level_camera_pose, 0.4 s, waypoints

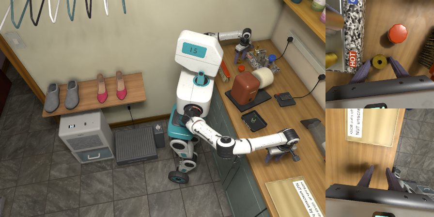R 547 1202 521, 0 100 0, -99 0 -17, 47. L 573 1292 1443, 0 100 0, -82 0 -57, 73. Base. Camera 1310, -4 80 60, 100 5 0
R637800380500600500401500483047 L643823611500600500418500443073 B500500500

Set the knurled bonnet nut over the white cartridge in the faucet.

L643823611500600500418500443033
